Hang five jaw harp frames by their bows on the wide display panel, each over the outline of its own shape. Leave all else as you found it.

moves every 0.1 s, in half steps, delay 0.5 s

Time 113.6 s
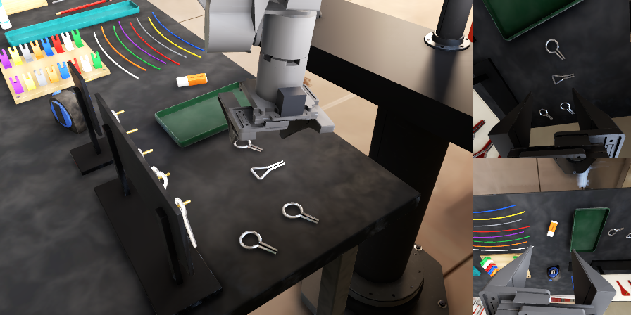C541 R480575447488599488542494409075 L508603369505600495594497534075

L512540499503496490500
hold
hold
hold
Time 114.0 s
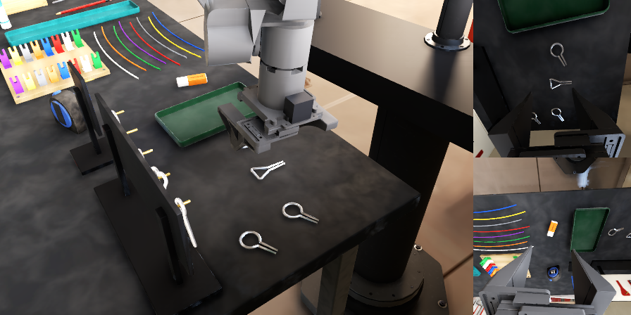C541 R480575447488599488542494409075 L507605370509600500586492550075

L505514498503500499500
L502506496501502503500
L508530493499504497500
L516556490498504490500
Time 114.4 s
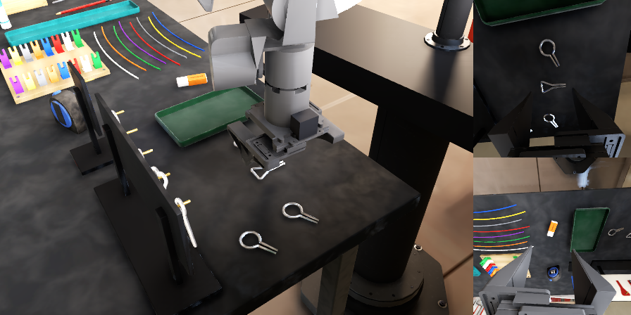C541 R480575447488599488542494409075 L508607370511599500586490550075

L517568488498504490500
L517576488498504490500
L520578490499502488500
L520566492
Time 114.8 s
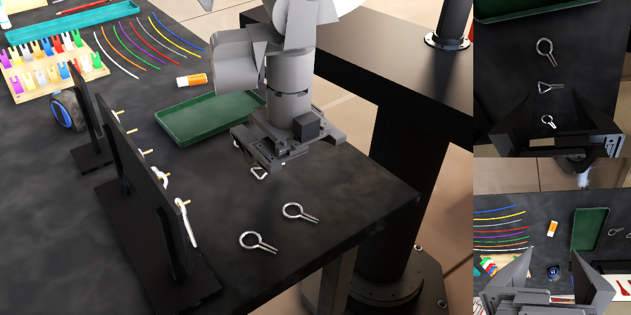C541 R480575447488599488542494409075 L508608370511599501586491550075

R500500500500500500500 L500500500500500500500
hold
hold
hold
